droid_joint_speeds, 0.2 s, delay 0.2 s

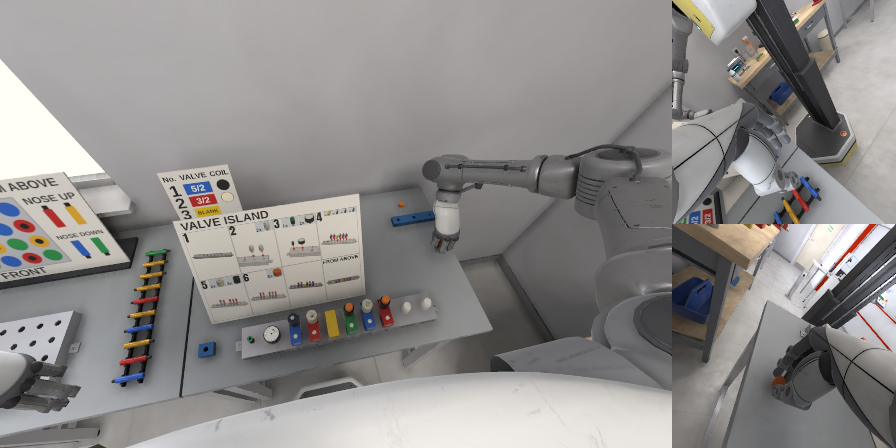R joints 51 57 -79 80 106 -85 -137, 496 -409 34, 0 0 -100, -96 28 0, 10, tips 16 36 134, 26 62 136, 7 61 135, -11 43 67. L joints 58 111 -98 129 130 -52 -112, 256 463 202, 0 0 -100, 36 93 0, 45, tips 14 -20 134, 26 -81 136, 6 -81 135, -11 -44 71. Torso joints 914. Base. Head -11 54. Camera 127 -13 752, 57 -11 -81, -19 -98 0

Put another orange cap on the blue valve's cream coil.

[0.11, 0.21, 0.03, 0.84, 0.06, 0.10, 0.65, 1.00, 0.001, 0.019, -0.006, -0.002, -0.010, -0.004, 0.001, -0.014, -0.003, 0.000, 0.000, -0.006, 0.00, 0.00, 0.00, 0.00, 0.00, 0.00, 0.01, 0.57, 0.000, 0.000, 0.000, 0.000, 0.000, 0.000, 0.000, 0.000, 0.000, 0.000, 0.000, 0.000, -0.001, 0.000, 0.000, 0.00, 0.00, 0.00]
